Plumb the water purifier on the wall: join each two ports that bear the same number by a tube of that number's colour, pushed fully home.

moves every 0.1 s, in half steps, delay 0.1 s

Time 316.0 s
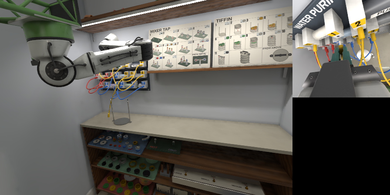C515 R440506528493574567586539467014e496487424

hold
hold
hold
hold
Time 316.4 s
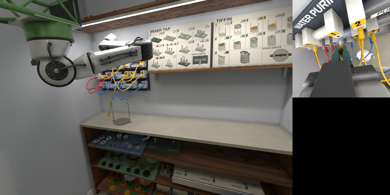C515 R440506528493574567586539467014e496487424

hold
hold
hold
hold
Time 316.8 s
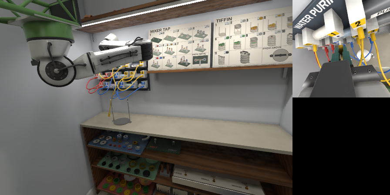C515 R440506528493574567586539467014e496487424

hold
R500496508
R501496516
R501496516
